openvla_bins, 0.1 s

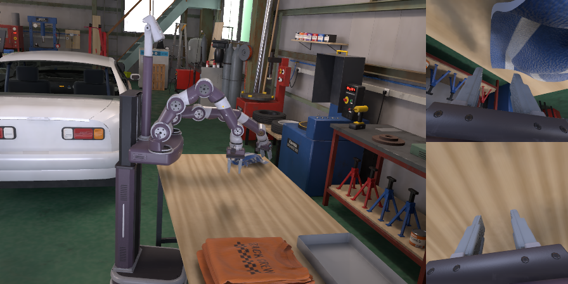R 112 151 2098, -6 96 27, -100 -7 2, 45. L 362 95 2673, 25 77 59, -74 -25 63, 48. Base. Camera 1654, 7 -96 -27

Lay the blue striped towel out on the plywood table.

128 128 128 128 128 128 122 129 128 128 128 128 128 130 128 128 128
